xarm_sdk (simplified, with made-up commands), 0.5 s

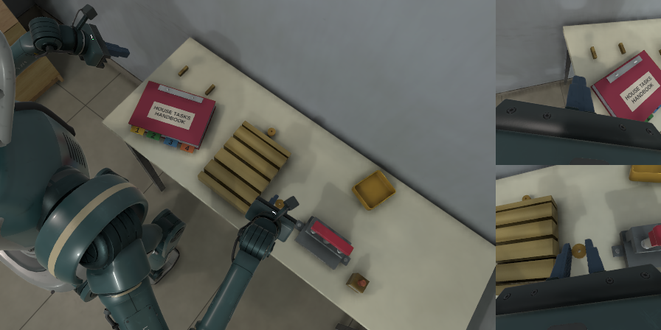R 344 -437 882, 68 2 -74, 3 -100 0, 24. L 440 163 925, 62 -33 -71, -46 -89 1, 0. Base. Camera 98 -436 1755, 31 14 -94, 57 -82 6
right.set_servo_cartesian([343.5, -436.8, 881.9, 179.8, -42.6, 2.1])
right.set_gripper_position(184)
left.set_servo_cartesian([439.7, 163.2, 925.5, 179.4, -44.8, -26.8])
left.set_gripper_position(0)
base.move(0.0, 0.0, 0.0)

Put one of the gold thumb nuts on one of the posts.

right.set_servo_cartesian([410.6, -353.9, 899.7, 179.7, -42.3, 23.3])
right.set_gripper_position(0)
left.set_servo_cartesian([432.0, 168.1, 925.7, 179.4, -44.7, -26.8])
left.set_gripper_position(4)
base.move(0.0, -0.1, 0.0)
